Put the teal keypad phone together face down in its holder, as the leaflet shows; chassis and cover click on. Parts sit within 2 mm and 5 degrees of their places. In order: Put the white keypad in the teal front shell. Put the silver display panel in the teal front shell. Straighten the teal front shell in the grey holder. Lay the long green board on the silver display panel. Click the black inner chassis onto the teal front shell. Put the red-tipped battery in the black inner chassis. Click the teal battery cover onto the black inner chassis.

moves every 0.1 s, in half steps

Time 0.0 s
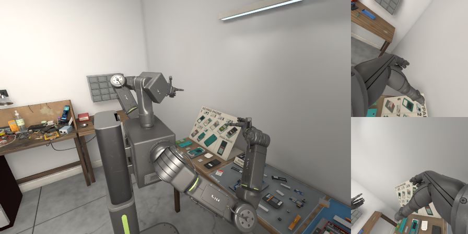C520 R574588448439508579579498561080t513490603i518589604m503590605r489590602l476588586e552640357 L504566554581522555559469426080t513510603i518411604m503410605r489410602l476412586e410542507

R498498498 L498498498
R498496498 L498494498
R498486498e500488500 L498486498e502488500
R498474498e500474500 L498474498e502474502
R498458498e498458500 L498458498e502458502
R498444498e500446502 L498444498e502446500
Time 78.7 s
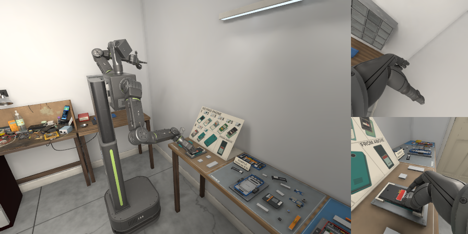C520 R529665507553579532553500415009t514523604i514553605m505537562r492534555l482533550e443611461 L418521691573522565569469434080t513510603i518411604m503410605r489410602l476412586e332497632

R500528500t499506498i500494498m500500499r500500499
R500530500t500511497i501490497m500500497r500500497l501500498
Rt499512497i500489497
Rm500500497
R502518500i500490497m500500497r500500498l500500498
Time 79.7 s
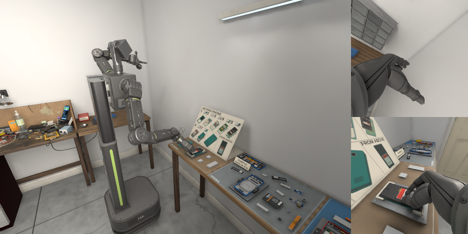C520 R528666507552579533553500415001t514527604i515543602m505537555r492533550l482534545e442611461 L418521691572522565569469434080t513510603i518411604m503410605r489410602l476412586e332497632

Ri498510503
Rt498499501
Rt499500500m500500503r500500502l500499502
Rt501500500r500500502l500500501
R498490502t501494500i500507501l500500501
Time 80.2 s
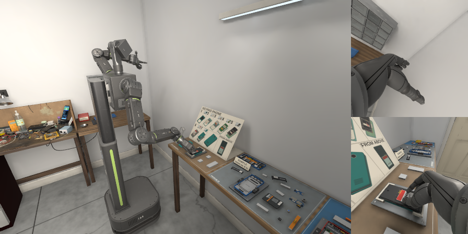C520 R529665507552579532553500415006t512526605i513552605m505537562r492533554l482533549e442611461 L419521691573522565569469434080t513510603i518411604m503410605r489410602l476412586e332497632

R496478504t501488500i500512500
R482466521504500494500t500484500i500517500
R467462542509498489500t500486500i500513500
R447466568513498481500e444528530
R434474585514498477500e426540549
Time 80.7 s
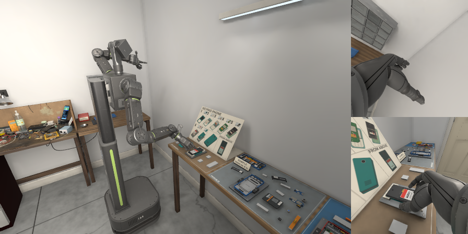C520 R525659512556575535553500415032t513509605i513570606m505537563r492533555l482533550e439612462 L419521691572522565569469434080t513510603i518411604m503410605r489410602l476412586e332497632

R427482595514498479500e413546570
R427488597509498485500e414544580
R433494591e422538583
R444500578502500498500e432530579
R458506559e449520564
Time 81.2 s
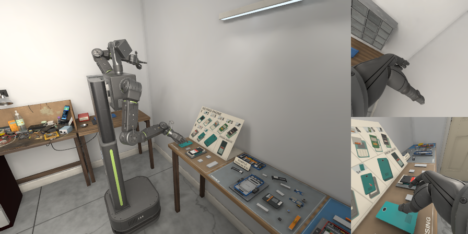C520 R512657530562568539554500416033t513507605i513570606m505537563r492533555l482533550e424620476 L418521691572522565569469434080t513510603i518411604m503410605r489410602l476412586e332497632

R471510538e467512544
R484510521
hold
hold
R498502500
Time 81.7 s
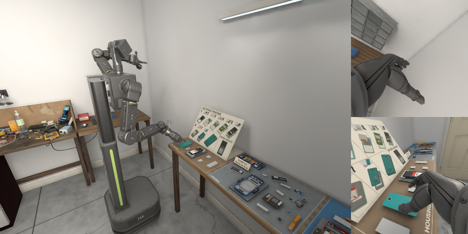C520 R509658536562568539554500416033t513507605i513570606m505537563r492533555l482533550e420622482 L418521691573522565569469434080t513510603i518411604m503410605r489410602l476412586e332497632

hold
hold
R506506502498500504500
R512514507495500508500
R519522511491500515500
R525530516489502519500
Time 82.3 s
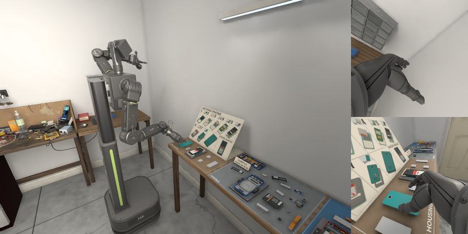C520 R510661537559572537554500416033t513507605i513570606m505537563r492533555l482533550e421622484 L418521691573522565569469434080t513510603i518411604m503410605r489410602l476412586e332497632

R527534516489502519500
R525540516491502517500
R519538511
R514530507
R508518503
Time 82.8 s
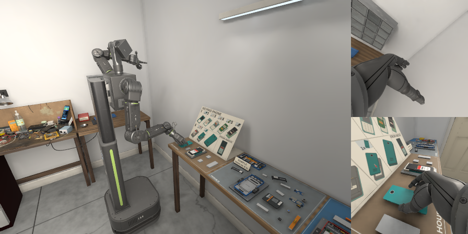C520 R514668539552579533553501415033t513507605i513570606m505537563r492533555l482533550e427625491 L418521691573522565569469434080t513510603i518411604m503410605r489410602l476412586e332497632

R502510500
hold
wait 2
Rt500502500i500498500
Rt500508500i500492500
Rt500501500i500498500
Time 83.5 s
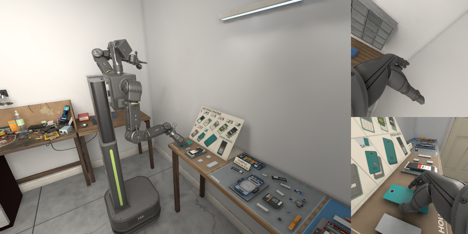C520 R514669540552579533553501415028t513511605i513567606m505537563r492533555l482533550e427625491 L418521691573522565569469434080t513510603i518411604m503410605r489410602l476412586e332497632

Rt500506499i500495499m500500499r500501499
Rt500509499i500492499m500500497r500500498l501500498
Rt500511499i500490499r500500497
R500498498t501510499i501490499m500500497
R500484496t500507499i500493499m500500497r500500498l500500498
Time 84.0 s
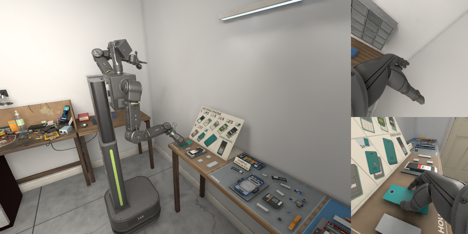C520 R514669540552579533553501415021t513515605i513563605m505537559r492533552l483533548e427625491 L418521691573522565569469434080t513510603i518411604m503410605r489410602l476412586e332497632

R503468492t500505499i500495499r500500498l500500498
R514450471502500496500m500500497r500500498e506494470
R530444446504500494500l500500498e507490454
R546450417m500500498r500501499e500488450
R558464396502500494500e504484446
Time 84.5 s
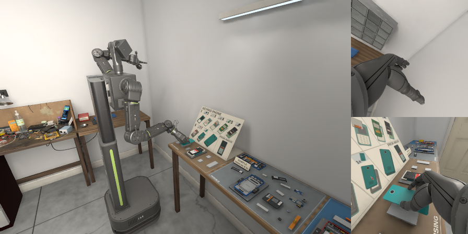C520 R519660531554577534553501415022t513515604i512563605m505537556r492534550l482533545e428624486 L418521691573522565569469434080t513510603i518411604m503410605r489410602l476412586e332497632

R565480384500500498500
R567494385498500502500r499501499l500501499
R560508396496500504500
R548518413496500506500
R532524442t500507499i501493499e522488474
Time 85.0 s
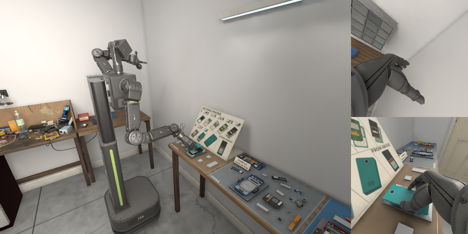C520 R530660511552578534553501415022t513515604i512563605m505537555r491535549l482534544e432620475 L419521691573522565569469434080t513510603i518411604m503410605r489410602l476412586e332497632

R519526465m500501499r500501499e515494485
R509520483l500501499e508496495
Rm500501498e504500498
hold
hold
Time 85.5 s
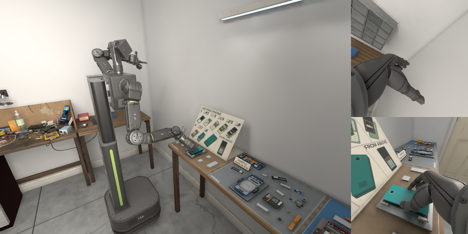C520 R532663508552579533553501415022t513515604i513563605m505538553r491536548l482535543e433619474 L419521691573522565569469434080t513510603i518411604m503410605r489410602l476412586e332497632

hold
R498502500500502500500
R498504500500504500500
R498506502
R498506500
R498506500
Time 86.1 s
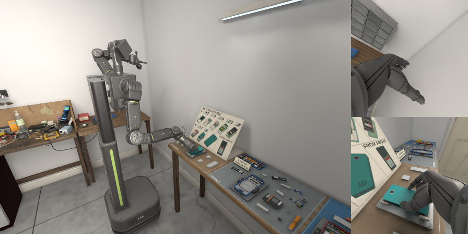C520 R532664508552579532552501414022t513515604i513563605m505538553r491536548l482535543e433620475 L419521691573522565569469434080t513510603i518411604m503410605r489410602l476412586e332497632

R500506498
R500510498
R500514498
R500516500
R500522500t500509499i500492499r500500499
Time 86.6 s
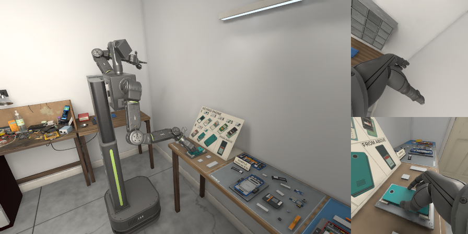C520 R532666508553579532552500414022t514515604i513563605m505538553r491536548l482535543e433620475 L418521691573522565569469434080t513510603i518411604m503410605r489410602l476412586e332497632

R500524500t500510498i501490498
R500528500t499511498i500489498
Rt499511498i500489498
R502524500
R504514500
R504506500
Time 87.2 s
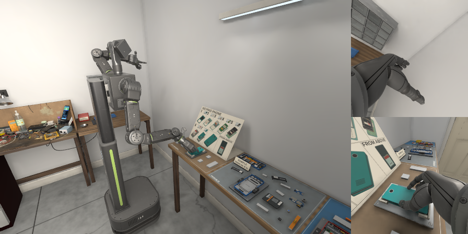C520 R531666508553578532552500414022t516515604i515563605m505538553r491536547l482535543e433620476 L417521691573522565569469434080t513510603i518411604m503410605r489410602l476412586e332497632

R504500500
R502498500
R502498500
R500498500
hold
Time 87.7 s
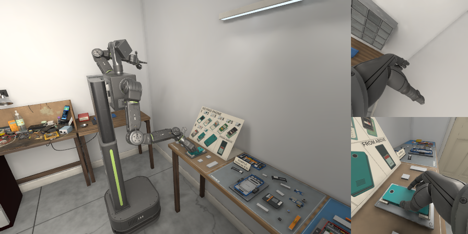C520 R532666508552579532552500414022t513515604i513562605m505538553r491536547l482535543e433620476 L418521691573522565569469434080t513510603i518411604m503410605r489410602l476412586e332497632

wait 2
Rt500510499i501491499
Rt500503500i500497500m500499504r500499503l501499502
Rt500496500i500504500m500498506l501498505
Rt499494500i499507500m500500506r500498506l501498506
Rt499493500i499508500m500500505r500499505
Ri499507500m500500504l500500503
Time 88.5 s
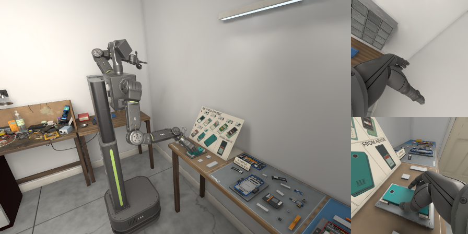C520 R532666508552579532552501414029t513511604i512568605m505537560r492534553l482533549e433620476 L418521691573522565569469434080t513510603i518411604m503410605r489410602l476412586e332497632

Rt500498500i500502500
Rr500500501
R498492498r500500501
R498480498i500499500e503494488
R487462491502500496500
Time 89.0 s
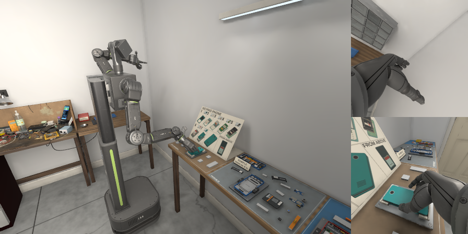C520 R532664508552579532552501414032t513509604i512570605m505536562r492534555l482533550e433620475 L419521691573522565569469434080t513510603i518411604m503410605r489410602l476412586e332497632

R471446480505500492500
R450436466509500487500
R433432457511500483500
R425436452511500483500e408458445
R427446455509500485500e415456450
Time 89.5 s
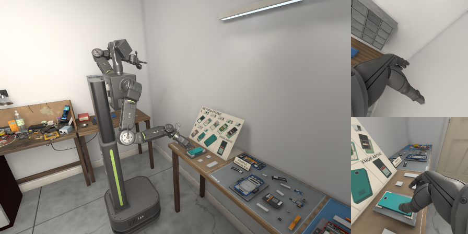C520 R521652502559572536552501414031t513509604i512570605m505536562r492534555l482533550e422615467 L418521691573522565569469434080t513510603i518411604m503410605r489410602l476412586e332497632

R439458461
R454470471
R469480480
hold
R492496493
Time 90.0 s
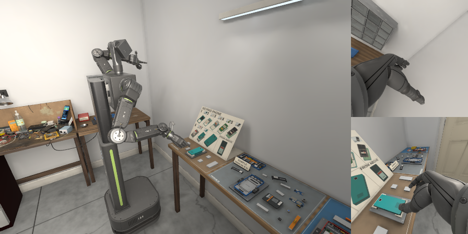C520 R514647498561570538552501414031t513509604i512570605m505536562r492534555l482533550e412609462 L418521691573522565569469434080t513510603i518411604m503410605r489410602l476412586e332497632

hold
hold
hold
hold
hold
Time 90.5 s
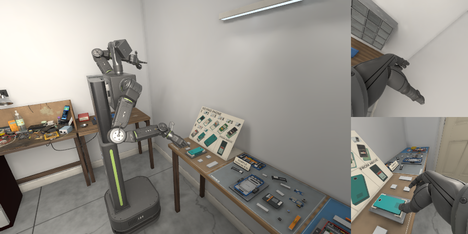C520 R514647497561570538552501414031t513509604i512570605m505536562r492534555l482533550e411609461 L418521691573522565569469434080t513510603i518411604m503410605r489410602l476412586e332497632

hold
hold
hold
hold
hold
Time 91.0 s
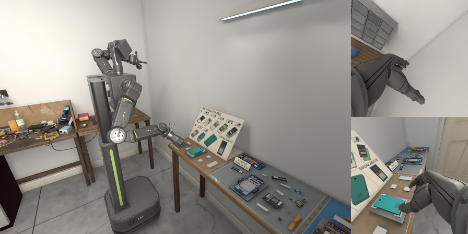C520 R514647497561570538552501414031t513509604i512570605m505536562r492534555l482533550e411609461 L418521691573522565569469434080t513510603i518411604m503410605r489410602l476412586e332497632

done
